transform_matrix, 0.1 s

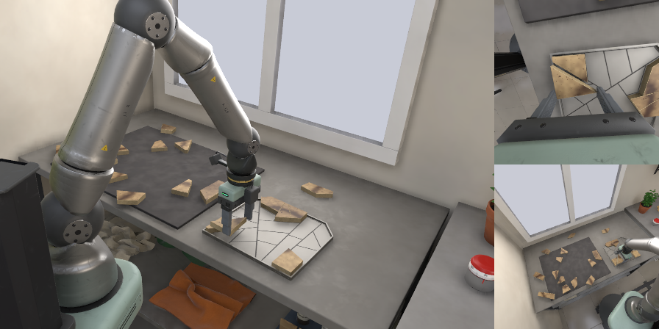R 336 -254 47, 0 0 -100, 91 -41 0, 77. Base. Camera -553 -440 685, 87 17 -46, 22 -97 6
matrix: 0.411 0.912 0.002 0.336 0.912 -0.411 0.002 -0.254 0.003 0.002 -1.000 0.047; gripper: 0.077
base: 0.000 0.000 0.000

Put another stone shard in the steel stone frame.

matrix: 0.413 0.911 0.002 0.336 0.911 -0.413 0.001 -0.254 0.002 0.001 -1.000 0.045; gripper: 0.067
